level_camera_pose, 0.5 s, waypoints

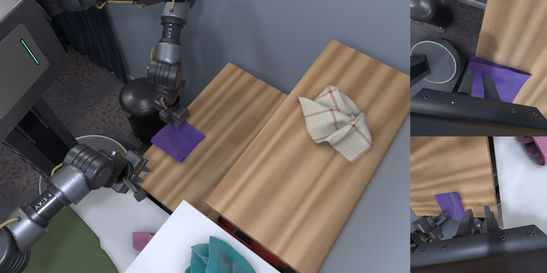R -212 934 369, 22 93 29, -57 37 -74, 26. L -135 1026 596, 0 100 0, 80 0 -61, 22. Base. Camera 1842, -2 88 47, 100 3 0
R447734342522593529443537426026 L466756399500600500580500439022 B500500500

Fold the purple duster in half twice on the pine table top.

R447734342523593529443537426026 L465757400500600500579500439022
